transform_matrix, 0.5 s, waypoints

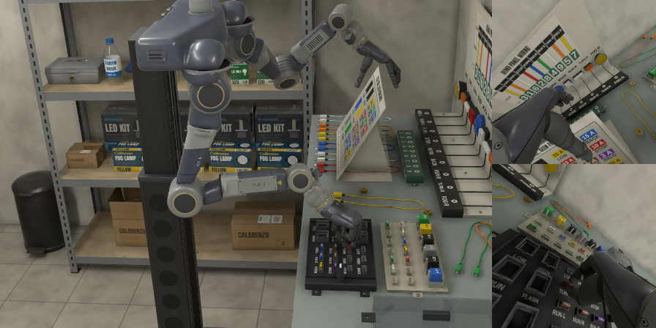R 427 -180 39, 8 -1 -100, 99 -9 8, 0, tips 14 37 124, 16 56 126, 7 45 63, -10 43 56, -22 42 51. L 510 302 322, 0 0 -100, -100 0 0, 96, tips 15 12 123, 21 -106 124, 4 -106 125, -13 -107 122, -28 -104 102. Base. Camera 406 -1758 1035, -14 89 -43, 99 13 -5
right matrix: 0.091 0.993 0.078 0.427 0.996 -0.090 -0.011 -0.180 -0.004 0.079 -0.997 0.039; gripper: 0.000; thumb: 0.014 0.037 0.124; index: 0.016 0.056 0.126; middle: 0.007 0.045 0.063; ring: -0.010 0.043 0.056; little: -0.022 0.042 0.051
left matrix: 0.000 -1.000 -0.003 0.510 -1.000 0.000 -0.001 0.302 0.001 0.003 -1.000 0.322; gripper: 0.096; thumb: 0.015 0.012 0.123; index: 0.021 -0.106 0.124; middle: 0.004 -0.106 0.125; ring: -0.013 -0.107 0.122; little: -0.028 -0.104 0.102
base: 0.000 0.000 0.000

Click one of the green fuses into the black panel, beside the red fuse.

right matrix: 0.100 0.992 0.072 0.489 0.995 -0.100 -0.011 -0.197 -0.004 0.073 -0.997 0.056; gripper: 0.005; thumb: 0.015 0.033 0.125; index: 0.015 0.060 0.125; middle: 0.006 0.044 0.071; ring: -0.010 0.042 0.063; little: -0.022 0.040 0.056
